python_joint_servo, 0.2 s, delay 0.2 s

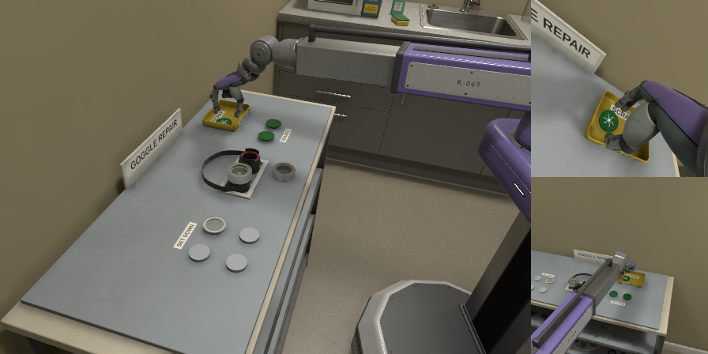R joints 25 85 223 2 -48 -3, 795 -323 902, 0 0 -100, 92 -39 0, 52, tips 15 14 122, 24 80 123, 6 82 123, -8 30 74, -17 31 65. Torso joints 663. Base. Camera 686 752 1467, -2 -80 -60, -100 -2 5
arm.servo_j([0.433, 1.486, 0.223, 0.028, -0.843, -0.044])
arm.gripper.move(0.052)
arm.move_thumb(0.015, 0.014, 0.122)
arm.move_index(0.024, 0.080, 0.123)
arm.move_middle(0.006, 0.082, 0.123)
arm.move_ring(-0.008, 0.030, 0.074)
arm.move_little(-0.017, 0.031, 0.065)
torso.move(0.663)
base.move(0.000, 0.000, 0.000)

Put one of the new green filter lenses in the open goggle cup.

arm.servo_j([0.436, 1.475, 0.137, 0.094, -0.835, -0.154])
arm.gripper.move(0.057)
arm.move_thumb(0.015, 0.012, 0.122)
arm.move_index(0.024, 0.084, 0.123)
arm.move_middle(0.006, 0.084, 0.123)
arm.move_ring(-0.008, 0.031, 0.077)
arm.move_little(-0.017, 0.032, 0.068)
